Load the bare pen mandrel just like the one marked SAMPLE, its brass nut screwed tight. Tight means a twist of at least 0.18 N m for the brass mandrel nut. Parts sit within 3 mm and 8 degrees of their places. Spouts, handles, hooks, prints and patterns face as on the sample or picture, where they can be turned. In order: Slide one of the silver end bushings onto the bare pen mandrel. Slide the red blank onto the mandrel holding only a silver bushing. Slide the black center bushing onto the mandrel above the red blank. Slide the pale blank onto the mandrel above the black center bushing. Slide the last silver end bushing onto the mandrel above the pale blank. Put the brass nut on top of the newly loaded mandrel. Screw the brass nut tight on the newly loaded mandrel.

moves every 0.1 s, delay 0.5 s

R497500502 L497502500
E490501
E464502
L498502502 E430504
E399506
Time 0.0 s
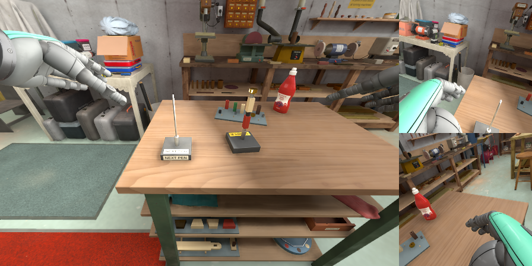C534 R588528331475564573595502530096t515488623i521606624m504606625r487607622l472604602e621522226 L460520320553566553559516421096t515512623i521394624m504394625r487393622l472396602e380544248 E485528

E383507
E387507
E411505
hold
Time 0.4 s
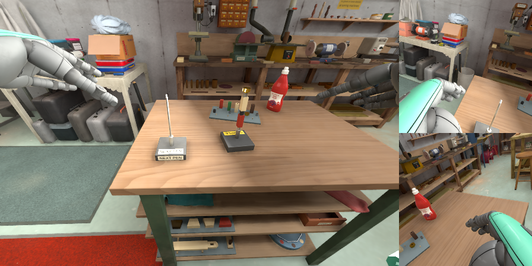C534 R584528334473564572594502534096t515488623i521606624m504606625r487607622l472604602e621522230 L457520318552566555562516423096t515512623i521394624m504394625r487393622l472396602e379544244 E483528

hold
hold
hold
hold
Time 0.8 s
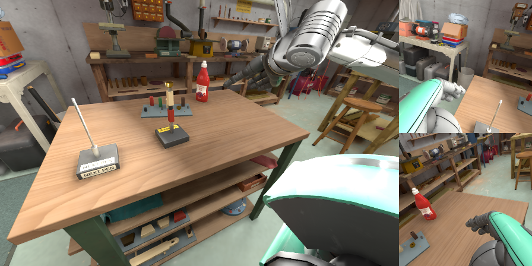C534 R525527361443564551568502573096t515488623i521606624m504606625r487607622l472604602e606522285 L420520287520566573590516460096t515512623i521394624m504394625r487393622l472396602e385544186 E456530

hold
hold
hold
Ri498500500m500487500r500495501
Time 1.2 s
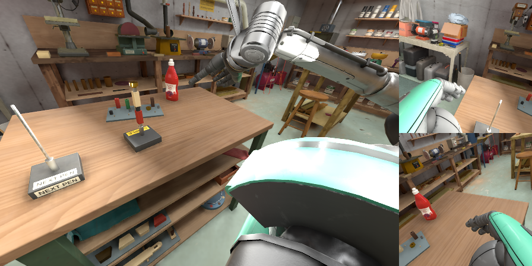C534 R507528363437564543557502582096t515488623i521606624m504606625r487607622l472604602e597522299 L412520276511566575595516473096t515512623i521394624m504394625r487393622l472396602e392544171 E448530

Ri496500500m500461491r500472499l501485506
Ri495500500m501443468r501440477l505454502
Rm502453453r502441452l507436478
Ri498500500m502476459r505465447l506452454
Rm501494478r502491467
Rl501499476
Rr500500497
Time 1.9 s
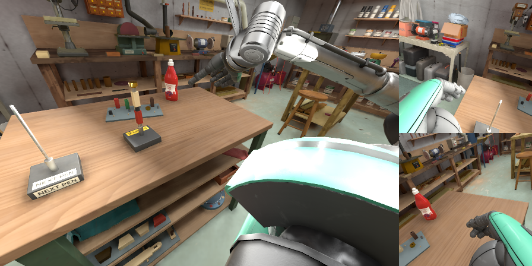C534 R507528363436564543557502582089t515488623i518605624m504580622r487589622l472596606e597522299 L412520276511566575595516473096t515512623i521394624m504394625r487393622l472396602e392544171 E448530

R499501501t500504501i499496501r500500498
R505502505t500510501i499490501
R513503510t500511501i500489501l500500499
R523505516500502499500t500513500i500487500
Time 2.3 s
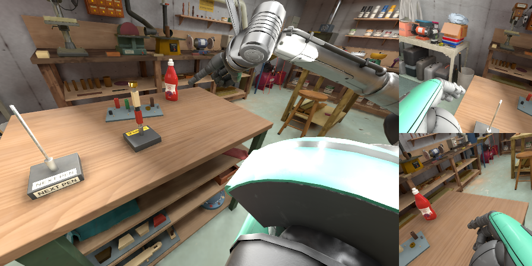C534 R507528363436564543557502582071t515488623i516605624m506544575r490540568l479538565e597522299 L412520276511566575595516473096t515512623i521394624m504394625r487393622l472396602e392544171 E448530

R532508520500504499500t500512500i500487500
R540511522500505499500t500513500i500487500
R544514523499506498500t500514500i500487500e513520466
R546516522499506498500t500513500i500488500e510524471
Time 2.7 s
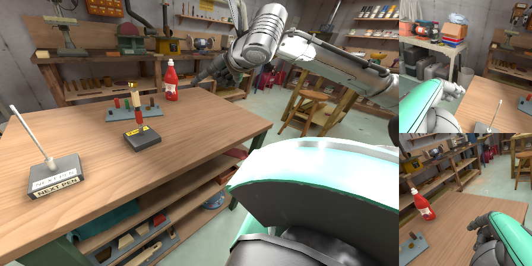C534 R509528364436564543557502582061t515494624i515598625m506544575r490540566l479539560e598522297 L412520276511566575595516473096t515512623i521394624m504394625r487393622l472396602e392544171 E448530

R546518521499507498500t500510500i500488500e508529477
R546520520499507498500t500509500i500495500e505524479
R545521519499508498500t500507500i500495500e504516480
R545522518499508498500t500501500i500496500e503508479
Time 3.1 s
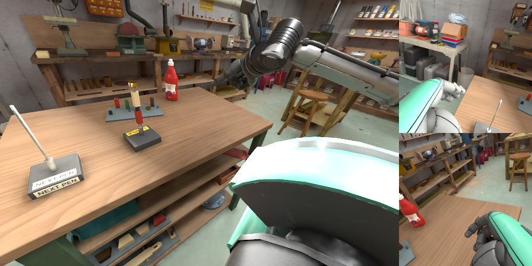C534 R521531371439565545560502580041t515507624i515584625m506544575r490540566l478539560e602524286 L412520276511566575595516473096t515512623i521394624m504394625r487393622l472396602e392544171 E448530

R545522518499508497500t501513497i502482496m500500498r500501498l501501498e502505483
R544524517499507497500t500502500i500498500m500500499r500501500l501500500
R543525517499507498500t501513497i501489497m500500499r500500499l501500499
R543526516499506499500t499496501i498508502m500500501r500500501l500500501
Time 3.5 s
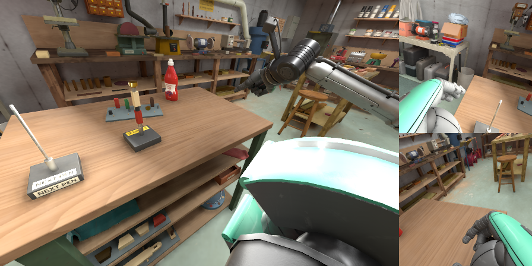C534 R541538380444567549567502574021t515521624i515571625m506544574r490540566l478539560e605533279 L412520276511566575595516473096t515512623i521394624m504394625r487393622l472396602e392544171 E448530

R541526516500505499500i499506501
R536525514500505498500
R529523511
R519517508
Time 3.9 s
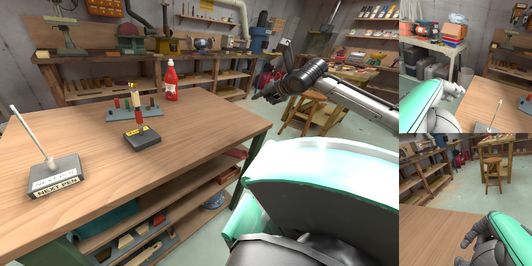C534 R563549388452569554575501566007t516530623i516561624m506544573r490540565l479539559e606535273 L412520276511566575595516473096t515512623i521394624m504394625r487393622l472396602e392544171 E448530

R511511505500501500500
R503505502
hold
hold
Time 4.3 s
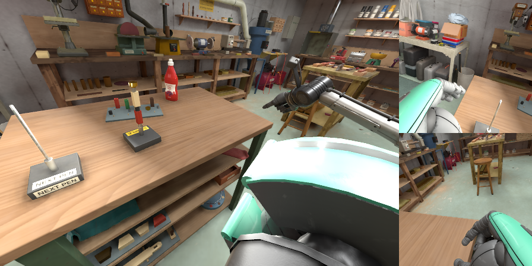C534 R580560395457571556579500561013t515527624i515567625m506544574r490540566l479539559e606537271 L412520276511566575595516473096t515512623i521394624m504394625r487393622l472396602e392544171 E448530

hold
hold
R496501500
R495501499
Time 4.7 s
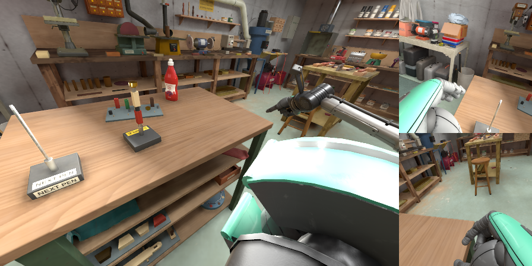C534 R585564397457571557580500560014t515526624i515567625m506544574r490540566l479539559e606538271 L412520276511566575595516473096t515512623i521394624m504394625r487393622l472396602e392544171 E448530

R495501499
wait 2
B500499501
B498497506
B496492515
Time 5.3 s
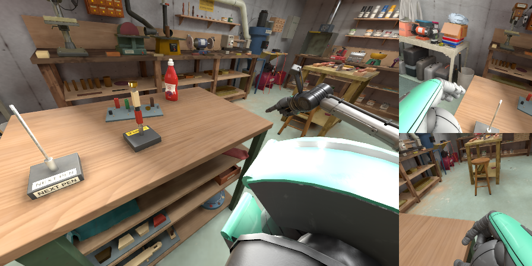C534 R584564396457571557580500560014t515526624i515567625m506544574r490540566l479539559e606538271 L412520276511566575595516473096t515512623i521394624m504394625r487393622l472396602e392544171 E448530

B493487526
B490481537
B487476546
B485471554
B484467561
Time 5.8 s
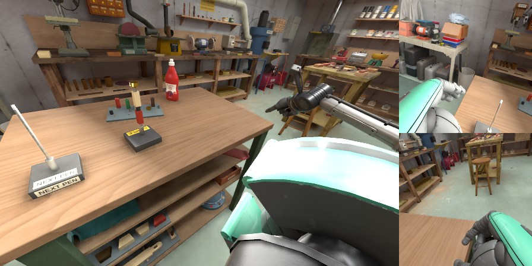C534 R584563397457571557580500560014t515526624i515567625m506544574r490540566l479539559e606538270 L412520276511566575595516473096t515512623i521394624m504394625r487393622l472396602e392544171 E448530

B483465568
B483463574
B481459578
B479455581
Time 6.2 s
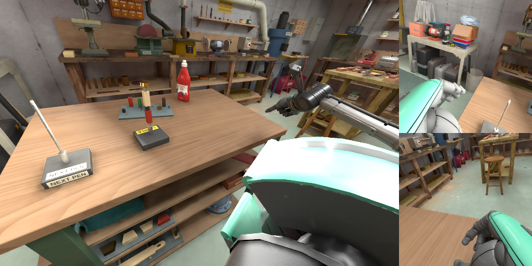C534 R584563397457571557580500560014t515526624i515567625m506544574r490540566l479539559e606538269 L412520276511566575595516473096t515512623i521394624m504394625r487393622l472396602e390544173 E448530

B478455582
B479455582
B480457581
B481458578
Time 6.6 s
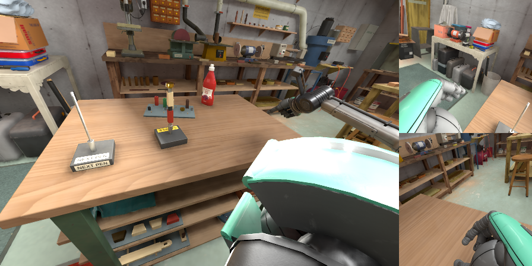C534 R588563398458571557580500560014t515526624i515567625m506544574r490540566l479539559e611538270 L416521278511565575595515473096t515512623i521394624m504394625r487393622l472396602e394543179 E448530

B482461574
B482463569
L499500500 B483467563
B485471556
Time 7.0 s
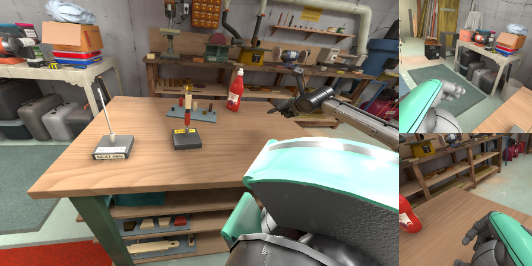C534 R587564398457571556580500560014t515526624i515567625m506544574r490540566l479539559e609538270 L416520278511566575595516473096t515512623i521394624m504394625r487393622l472396602e392542179 E448530

B488475547
B490480538
B493485528
B495491518
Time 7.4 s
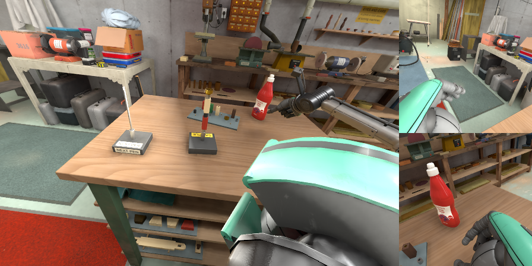C534 R587564398457571556580500560014t515526624i515567625m506544574r490540566l479539559e609538270 L416520278511566575595516473096t515512623i521394624m504394625r487393622l472396602e393542178 E448530

hold
hold
hold
hold
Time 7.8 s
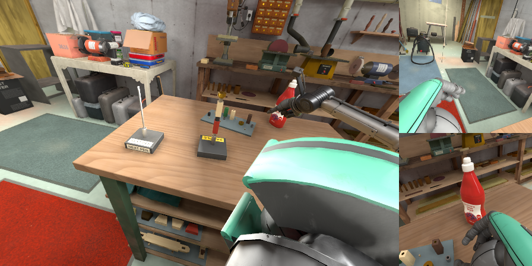C534 R587564398457571556580500560014t515526624i515567625m506544574r490540566l479539559e610538272 L416520278511566575595516473096t515512623i521394624m504394625r487393622l472396602e394542177 E448530

hold
hold
hold
hold
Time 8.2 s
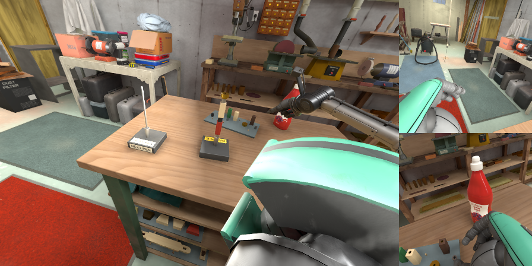C534 R587563398457571556580500560014t515526624i515567625m506544574r490540566l479539559e610538273 L416520278511566575595515473096t515512623i521394624m504394625r487393622l472396602e396542177 E448530

hold
R499503506
R498510513
R495522522
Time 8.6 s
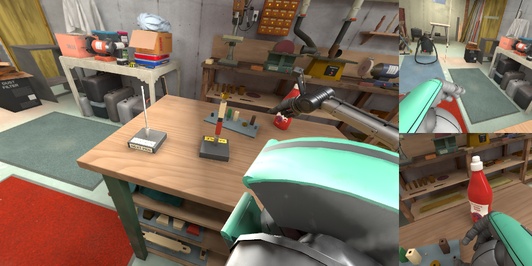C534 R587564398457571556580500560014t515526624i515567625m506544574r490540566l479539559e610538273 L416520278511566575595515473096t515512623i521394624m504394625r487393622l472396602e396542176 E448530

R494533526
R494539526499501500500
R496540522
R498533514
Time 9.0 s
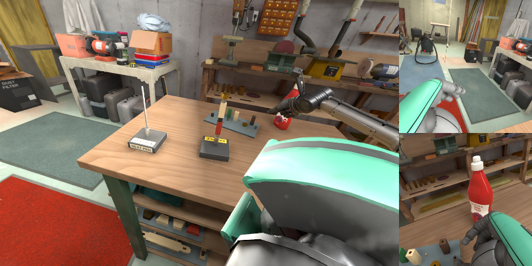C534 R587564400457571556580500560014t515526624i515567625m506544574r490540566l479539559e610538274 L416520278511566575595515473096t515512623i521394624m504394625r487393622l472396602e396542177 E448530

R499523506
R500511501
hold
hold
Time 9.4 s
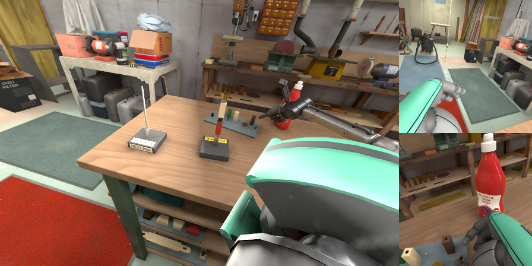C534 R585578409458571556580501560014t515526624i515567625m506544574r490540566l479539559e609540283 L416520278511566575595515473096t515512623i521394624m504394625r487393622l472396602e396542176 E448530

hold
hold
hold
R502499500
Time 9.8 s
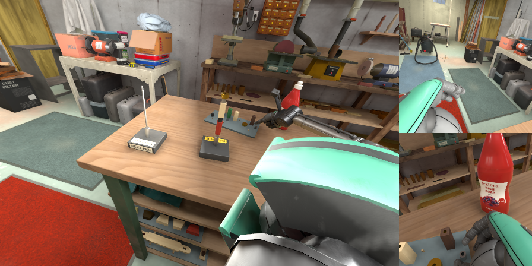C534 R584586412458571556580500560014t515526624i515567625m506544574r490540566l479539559e608543288 L416520278511566575595515473096t515512623i521394624m504394625r487393622l472396602e396542176 E448530

R503499500
R503499500
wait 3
R501504503
R502509506
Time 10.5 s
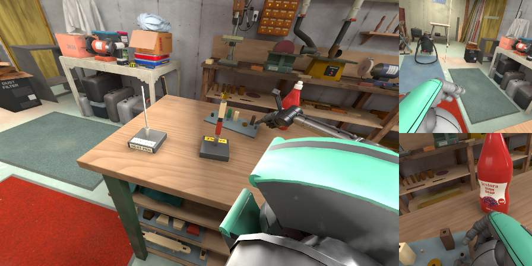C534 R585586412458571556580500560014t515526624i515567625m506544574r490540566l479539559e608543288 L416520278511566575595515473096t515512623i521394624m504394625r487393622l472396602e396542177 E448530

R502514508
R502515506
R502516504
R501515502
R501513501499500500500
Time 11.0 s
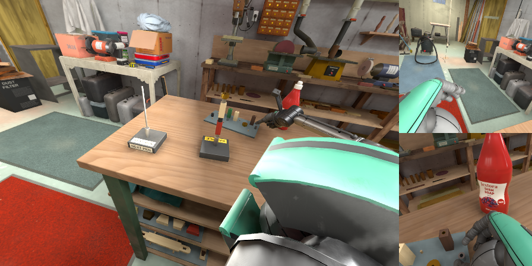C534 R586586413458571556580500560014t515526624i515567625m506544574r490540566l479539559e608543288 L416520278511566575595515473096t515512623i521394624m504394625r487393622l472396602e396542177 E448530

R500510500
hold
hold
R498501500
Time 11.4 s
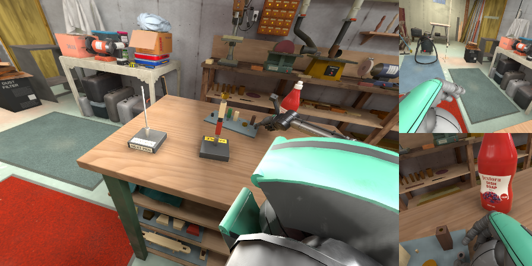C534 R586592415458571556580500560014t515526624i515567625m506544574r490540566l479539559e607544291 L416520278511566575595515473096t515512623i521394624m504394625r487393622l472396602e396542176 E448530

R497500501
hold
hold
Rt499499501
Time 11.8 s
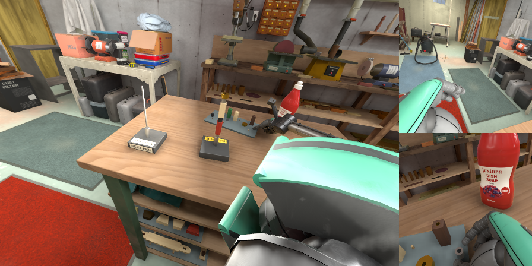C534 R586596415458572556580501560014t515527624i515567625m506544574r490540566l479539559e606545292 L416520278511566575595515473096t515512623i521394624m504394625r487393622l472396602e396542177 E448530

hold
hold
Rt500505500i500496500
Rt500506500
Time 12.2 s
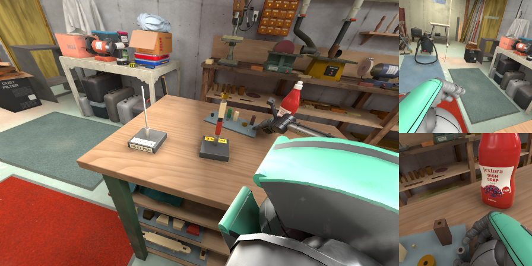C534 R586596416458572556580501560013t515527624i515567625m506544574r490540566l479539559e606545292 L416520278511566575595515473096t515512623i521394624m504394625r487393622l472396602e396542177 E448530

Ri500496500
R500500500t499506499i500496500
Rt499506499i500496500
Ri500495500
Rt499502500i500497500
Rt500502499i501496499m500500499r500500499
Rt500503499i501495498m500500497r500500497l500500497
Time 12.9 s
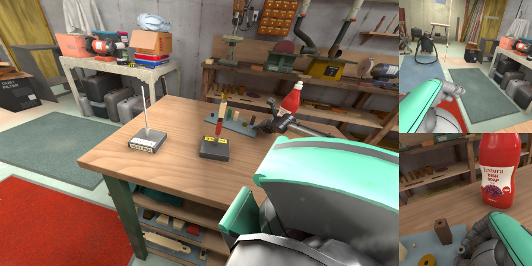C534 R586596416458572555580501560007t516532625i515564625m506544574r490540566l479539559e606545293 L416520278511566575595515473096t515512623i521394624m504394625r487393622l472396602e396542177 E448530

Rt500505498i501494498
Rt500505499m500500497r500500497
Rm500500497r500501498l500501498
Rr500501498
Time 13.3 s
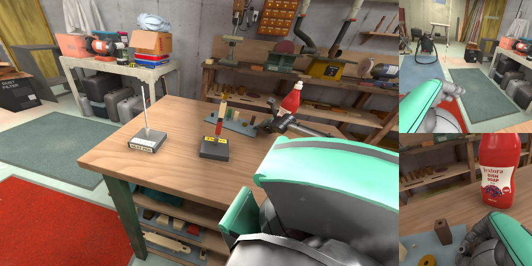C534 R586596416458572556580501560002t515535624i515561626m506544574r490540566l479539559e606545292 L416520278511566575595515473096t515512623i521394624m504394625r487393622l472396602e396542177 E448530

hold
hold
R500492500
R500482500
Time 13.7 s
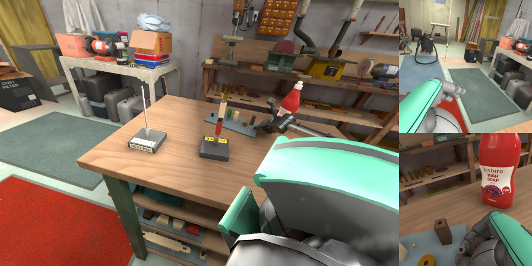C534 R586596416458572555580501560002t516535624i516560625m506544571r490540563l478539557e606545292 L416520278511566575595515473096t515512623i521394624m504394625r487393622l472396602e396542177 E448530

R499469500e502494495
R496460499
R490453497500498500500
R482451494500496500500
R473453491500494500500
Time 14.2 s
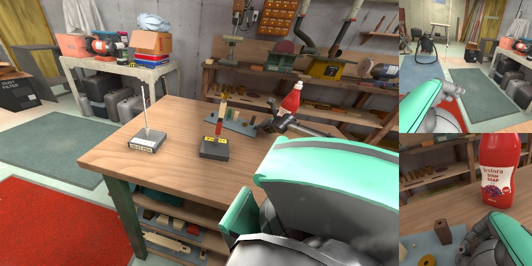C534 R586596415458572555580501560002t515535624i516560625m506544569r490541561l478540555e606545292 L416520278511566575595515473096t515512623i521394624m504394625r487393622l472396602e396542177 E448530

R465457489500493500500
R459462488500492500500e500497501
R456467487500491500500
R455471487500490500500t501506498m500500499r500500499l501500499
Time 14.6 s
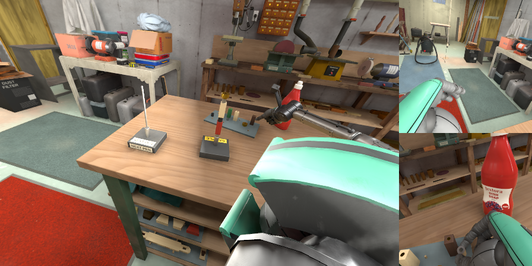C534 R585583415458572555580501560002t515535624i516560625m506544569r490541561l478540555e607541291 L416520278511566575595515473096t515512623i521394624m504394625r487393622l472396602e396542177 E448530

R453474486500490500500t501507498m500500498
R452476485500490501500r500501498
R450478485500490501500i500494498m500500498l500500499
R450480485500489500500
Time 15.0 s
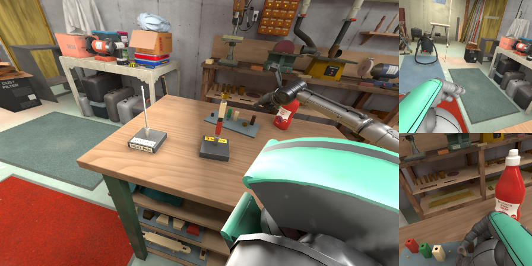C534 R571563411453572551574501567002t515535624i516560625m506544569r490541561l478540555e607538290 L416520278511566575595515473096t515512623i521394624m504394625r487393622l472396602e396542177 E448530

R449482484500489500500e493501518
R449483484500489500500
R449484484500489501500t501505499i500495499
R449486485500489500500t501506499i501494499
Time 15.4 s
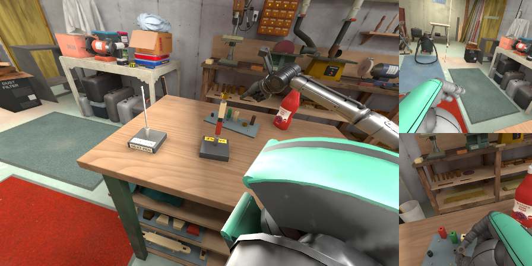C534 R552551405446572544564501576001t515536624i516560625m506544568r490541560l479540554e606536293 L416520278511566575595515473096t515512623i521394624m504394625r487393622l472396602e396543176 E448530

R448487484499489500500t501506498
R447487484500489500500t501505498i501495498
R447489484500489501500i501495499m500500501
R447490484500490501500r500499501
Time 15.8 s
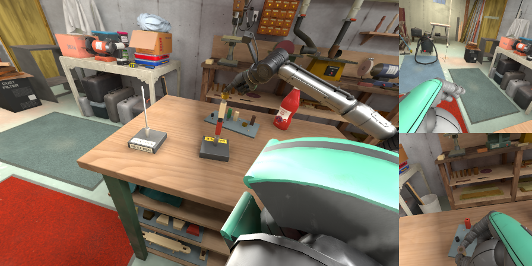C534 R531544398441572536552501585001t515536624i516560625m506544566r490542559l479540554e603536300 L416520278511566575595515473096t515512623i521394624m504394625r487393622l472396602e396543176 E448530

R447491484500491500500l500500501
R447492483500491500500t500504499
R447493483500491500500i500494498m500500501
R447494484500492501500
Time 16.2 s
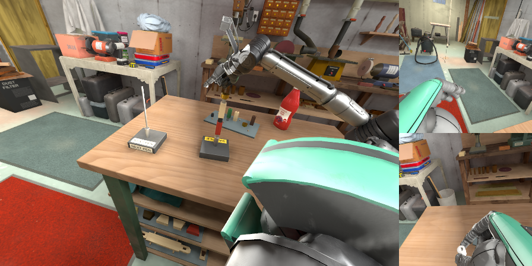C534 R512539392436572528541501591001t516536624i516561626m506544566r490542559l479540554e598535311 L416520278511566575595515473096t515512623i521394624m504394625r487393622l472396602e396543176 E448530

R447497484500493501500
R451499485500494501500
R457502486500496500500
R469505490500498500500
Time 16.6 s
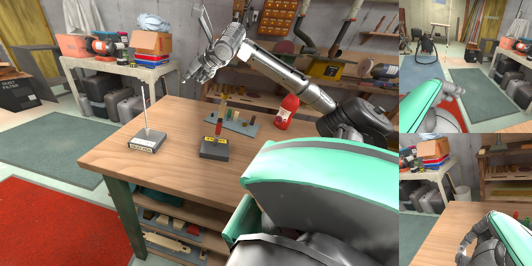C534 R488535384433572518526501596001t516536624i516561626m506544567r490541560l478540554e587534323 L416520278511566575595515473096t515512623i521394624m504394625r487393622l472396602e396543176 E448530

R480507493
R491504497
hold
R501500500
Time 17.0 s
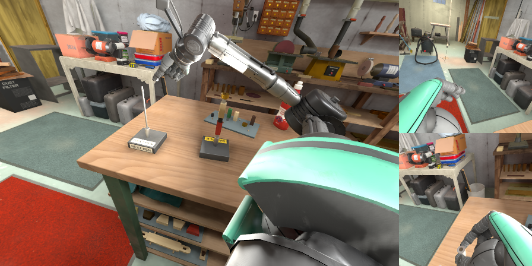C534 R469533378431572511517501598001t516535624i515560626m507544568r490541560l478540555e573535333 L416520278511566575595515473096t515512623i521394624m504394625r487393622l472396602e396543176 E448530

hold
hold
R501502499502500500500
R502504498503500500500
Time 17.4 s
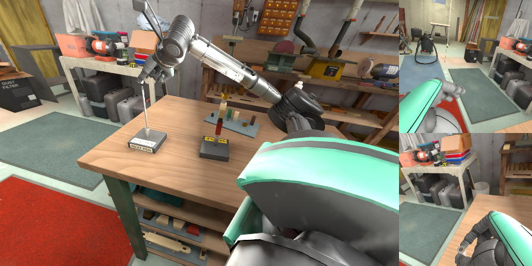C534 R457535374431572509515501599001t516535624i515560626m507544568r490541560l478540555e565535337 L416520278511566575595515473096t515512623i521394624m504394625r487393622l472396602e396543176 E448530

R502506498504500500500
R502506499504500500500
R501506499
R501506500
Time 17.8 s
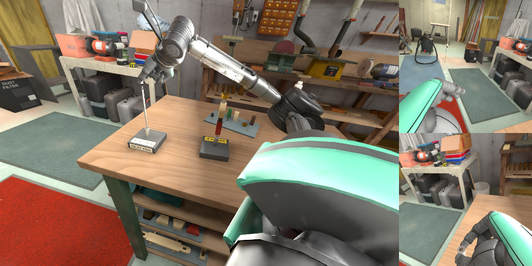C534 R457535374431572510515501599001t516535624i515560626m507544568r490541560l478540555e565535337 L416520278511566575595515473096t515512623i521394624m504394625r487393622l472396602e396543176 E448530

R500506500
R500506500
R500504500
hold
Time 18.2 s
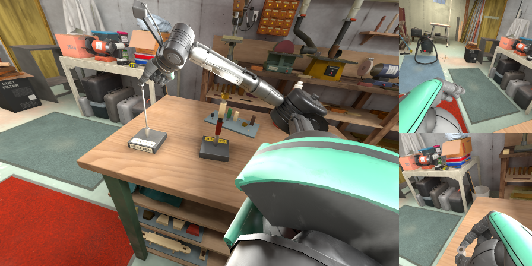C534 R458537374431571513515496599001t516535624i515560626m507544568r490541560l478540555e567536336 L416520278511566575595515473096t515512623i521394624m504394625r487393622l472396602e396543176 E448530

hold
hold
R500507499
R500516499
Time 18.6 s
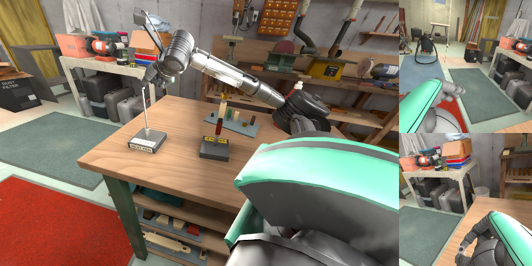C534 R458540374431571514515495599001t516535624i515560626m507544568r490541560l478540555e568536336 L416520278511566575595515473096t515512623i521394624m504394625r487393622l472396602e396543176 E448530

R501526500
R501533500
R501537500
R500537500
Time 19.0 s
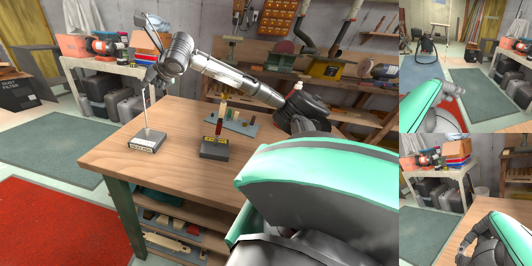C534 R458541374431571514515495599001t516535624i515560626m507544568r490541560l478540555e568536336 L416520278511566575595515473096t515512623i521394624m504394625r487393622l472396602e396543176 E448530

R501537500
R501537500
R501537500
R501536500
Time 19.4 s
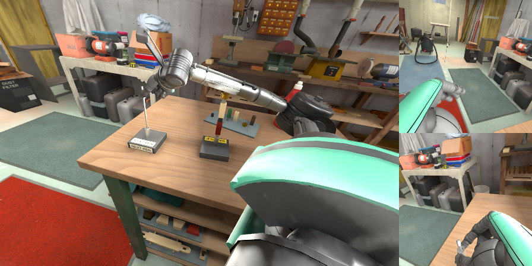C534 R458550374431571514515495599002t516535624i515560626m507544568r490541560l478540555e571537335 L416520278511566575595515473096t515512623i521394624m504394625r487393622l472396602e396543176 E448530

R501530500
R500523500
R500514500
R501508500
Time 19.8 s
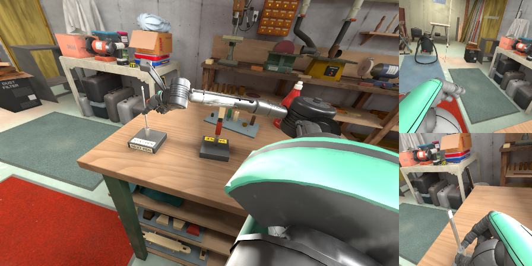C534 R458565374431571514514495599002t516535624i515560626m507544568r490541560l478540555e573539334 L416520278511566575595515473096t515512623i521394624m504394625r487393622l472396602e396543176 E448530

R501504499
hold
R500501500
hold
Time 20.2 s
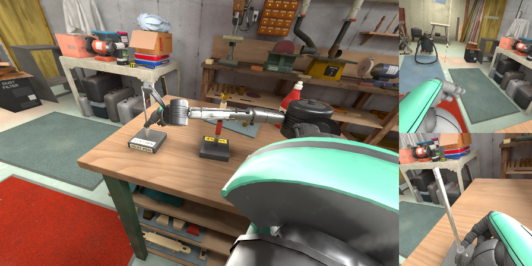C534 R458578374431571513514495599002t516535624i515560626m507544568r490541560l478540555e573540334 L416520278511566575595515473096t515512623i521394624m504394625r487393622l472396602e396543176 E448530

hold
Rt500502499i501498499
R501499500t501500500i500500501
Rt500499500i500501500
